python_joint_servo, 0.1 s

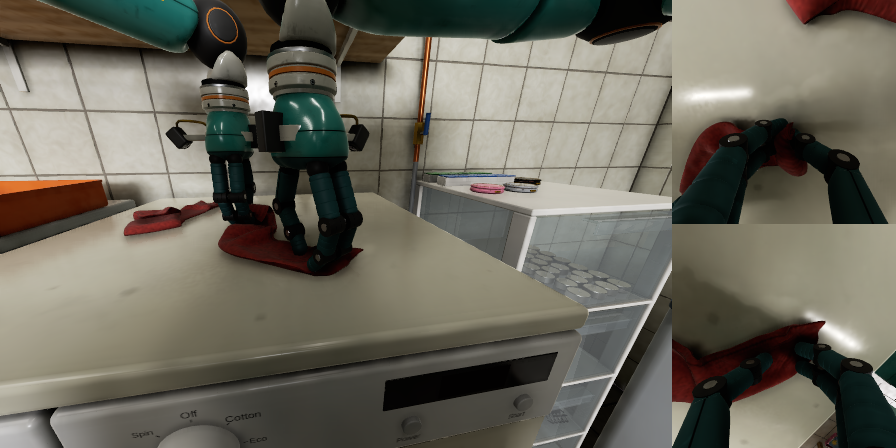R joints 110 45 -76 112 92 -88 -124, 418 -28 18, -1 -1 -100, -82 -57 1, 24, tips 0 -21 146, 12 20 146, -12 20 147. L joints 119 47 -90 85 -78 78 55, 552 70 23, 0 -1 -100, 99 -13 0, 0, tips 0 9 145, 12 -4 147, -12 -4 146. Torso joints 399. Base. Head -10 18. Camera 190 -16 120, 94 -16 -31, -17 -99 0
right.servo_j([1.924, 0.791, -1.324, 1.952, 1.607, -1.528, -2.162])
right.gripper.move(0.024)
right.move_thumb(0.000, -0.021, 0.146)
right.move_index(0.012, 0.020, 0.146)
right.move_middle(-0.012, 0.020, 0.147)
left.servo_j([2.080, 0.816, -1.579, 1.486, -1.357, 1.362, 0.955])
left.gripper.move(0.000)
left.move_thumb(0.000, 0.009, 0.145)
left.move_index(0.012, -0.004, 0.147)
left.move_middle(-0.012, -0.004, 0.146)
torso.move(0.399)
base.move(0.000, 0.000, 0.000)
head.move(-0.173, 0.313)

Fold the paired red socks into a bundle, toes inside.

right.servo_j([1.920, 0.797, -1.322, 2.006, 1.607, -1.529, -2.115])
right.gripper.move(0.026)
right.move_thumb(0.000, -0.022, 0.146)
right.move_middle(-0.012, 0.021, 0.147)
left.servo_j([2.079, 0.836, -1.578, 1.493, -1.356, 1.366, 0.955])
left.move_thumb(0.000, -0.019, 0.129)
left.move_index(0.012, 0.021, 0.134)
left.move_middle(-0.012, 0.016, 0.135)
